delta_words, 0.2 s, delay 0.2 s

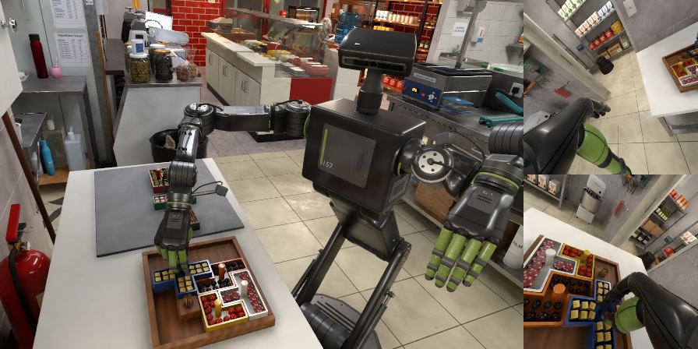R -156 607 653, 3 100 -2, -6 -2 -100, 5, tips 15 34 124, 24 54 125, 6 56 125, -10 43 56, -22 42 51. L 343 380 455, 0 100 0, 70 0 71, 96, tips 15 12 123, 21 -106 124, 4 -106 125, -13 -107 122, -28 -104 102. Base. Camera 684, 3 46 89, 100 -7 0

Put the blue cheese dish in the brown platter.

R left 2 down 9 near 1 close 5t500512497i499495498m499493496r500500500l501500501 L right 0 B500500500
